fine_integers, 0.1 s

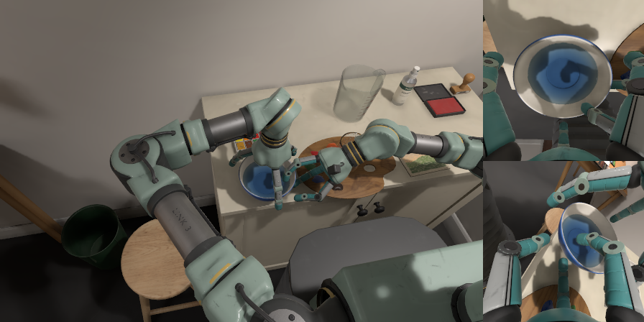R 393 58 858, -8 83 -55, 99 11 4, 48, tips 0 -33 147, 27 16 147, -28 16 147. L 435 119 867, 0 0 -100, 53 -85 0, 142, tips 0 97 137, 84 -48 137, -84 -48 137. Camera 24 279 1563, 55 -12 -83, -19 -98 2
39335,5794,85811,-15036,-17218,-8525,4844,0,-3263,14671,2740,1573,14678,-2829,1587,14703,43507,11903,86652,30210,8585,-25,14210,0,9674,13694,8386,-4799,13741,-8388,-4800,13740

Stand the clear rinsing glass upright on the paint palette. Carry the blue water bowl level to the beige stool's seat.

39343,5871,85673,-15043,-17219,-8544,4712,0,-3110,14672,2600,1535,14682,-2686,1536,14700,43523,11898,86469,30205,8588,-22,14210,0,9650,13767,8252,-4756,13831,-8254,-4755,13830
